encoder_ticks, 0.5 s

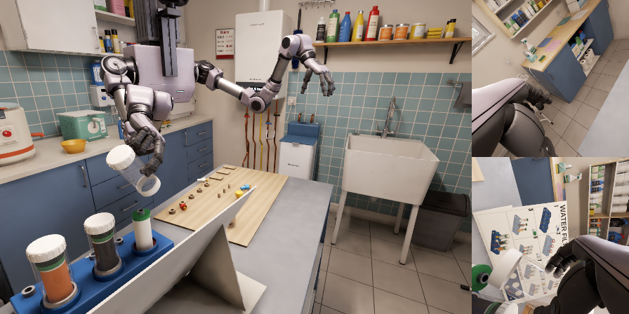R joints 33 -2 100 -17 -77 -48, 639 -342 278, 33 -65 -69, 89 45 1, 51, tips 14 14 124, 23 79 125, 5 80 125, -12 43 56, -28 40 51. L joints 57 26 95 27 -115 2, 592 425 424, 0 0 -100, -100 0 0, 96, tips 15 12 123, 26 -105 124, 5 -106 125, -16 -106 122, -40 -102 103. Torso joints 795. Base. Camera 1208 -492 496, -74 59 -33, 62 78 1
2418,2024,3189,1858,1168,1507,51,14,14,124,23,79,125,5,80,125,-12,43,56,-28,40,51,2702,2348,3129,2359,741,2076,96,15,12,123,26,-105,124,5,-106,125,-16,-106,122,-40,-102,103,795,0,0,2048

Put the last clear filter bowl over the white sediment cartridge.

2333,2103,3295,2064,1242,1320,36,18,47,116,22,63,122,5,63,120,-12,43,56,-28,40,51,2701,2348,3129,2358,741,2076,96,15,12,123,26,-105,124,5,-106,125,-16,-106,122,-40,-102,103,795,0,0,2048
